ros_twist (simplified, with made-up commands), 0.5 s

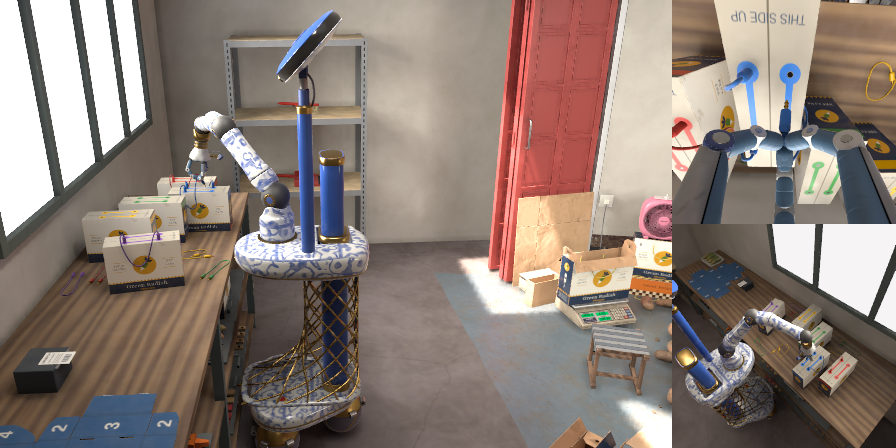R 423 -412 247, 16 2 -99, 46 88 9, 3, tips 0 -10 133, 9 5 133, -8 5 134. Base. Camera -35 2240 1039, -6 -93 -36, -100 7 -1

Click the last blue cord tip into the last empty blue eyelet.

twist: {linear: {x: -0.014, y: -0.006, z: 0.015}, angular: {x: -0.02, y: 0.00, z: -0.35}}
gripper: {position: 0.000}
thumb: {thumb_x: 0.000, thumb_y: 0.000, thumb_z: 0.000}
index: {index_x: 0.000, index_y: 0.000, index_z: 0.000}
middle: {middle_x: 0.000, middle_y: 0.000, middle_z: 0.000}
cmd_vel: {linear: {x: 0.000, y: 0.000}, angular: {z: 0.000}}
